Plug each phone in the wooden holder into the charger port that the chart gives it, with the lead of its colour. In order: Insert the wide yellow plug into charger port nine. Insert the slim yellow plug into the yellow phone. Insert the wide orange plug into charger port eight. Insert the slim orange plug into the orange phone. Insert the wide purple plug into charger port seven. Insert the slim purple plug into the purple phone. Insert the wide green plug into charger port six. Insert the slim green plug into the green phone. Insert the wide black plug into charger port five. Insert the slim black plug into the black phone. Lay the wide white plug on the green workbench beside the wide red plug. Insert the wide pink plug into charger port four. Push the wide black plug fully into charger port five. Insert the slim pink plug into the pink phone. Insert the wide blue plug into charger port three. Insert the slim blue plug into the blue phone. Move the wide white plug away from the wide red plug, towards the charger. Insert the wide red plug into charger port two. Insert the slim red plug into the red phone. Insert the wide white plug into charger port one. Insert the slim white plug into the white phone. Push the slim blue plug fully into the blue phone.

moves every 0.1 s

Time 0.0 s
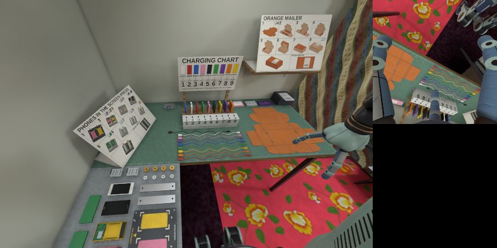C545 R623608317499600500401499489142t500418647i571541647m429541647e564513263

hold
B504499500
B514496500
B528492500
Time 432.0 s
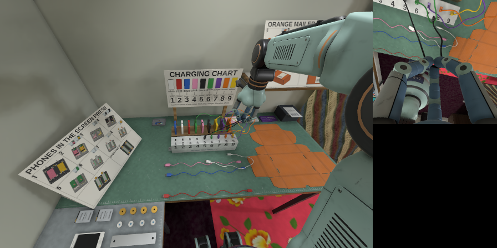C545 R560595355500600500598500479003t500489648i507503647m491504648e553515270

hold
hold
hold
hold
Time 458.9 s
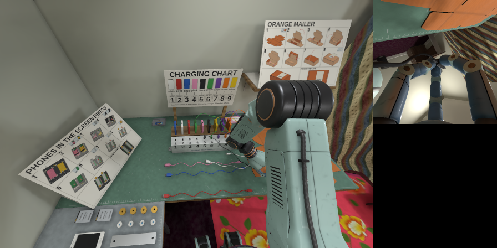C545 R605653318573550453563425518004t500494647i516509646m496505648e555544310

Ri496498498m507494495
Rt500505498
hold
R501500499m506494496
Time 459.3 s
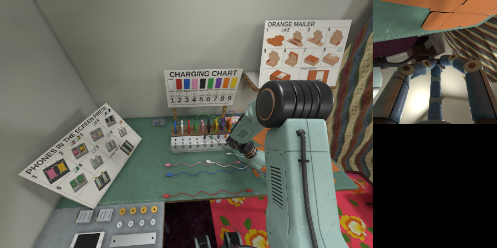C545 R605653318573550453563425518004t500494647i516509646m496505648e555544310

R503500498
R504500498
R503500498
hold
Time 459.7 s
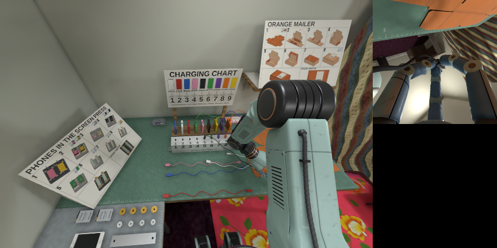C545 R606653317573550453563425518004t500494647i516509646m496505648e556543309

R501500499
hold
hold
hold
hold
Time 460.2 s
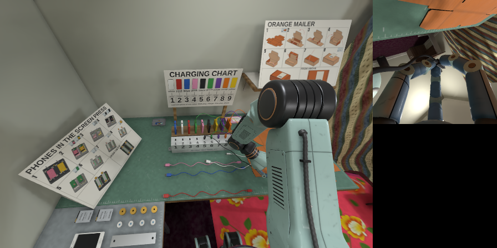C545 R606653317573550453563425518004t500494647i515509646m496505648e556543309

hold
hold
hold
hold
hold
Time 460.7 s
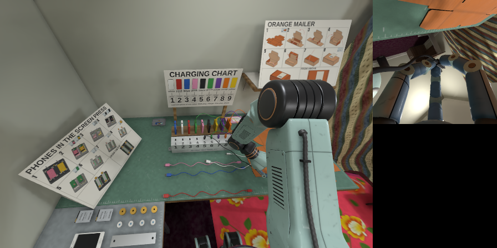C545 R606653317573550453563425518004t500494647i515509646m496505648e556543309

hold
hold
hold
hold
R501500499
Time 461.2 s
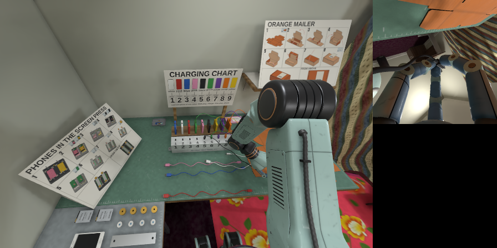C545 R606653317573550453563425518004t500494647i515509646m496505648e556543309

R503500498
R504500498
R503500498
hold
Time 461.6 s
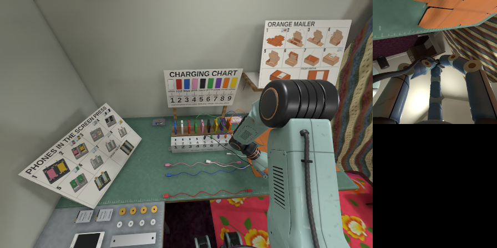C545 R608653316572550452563425518004t500494647i515509646m496504648e556543309

hold
hold
hold
hold
hold
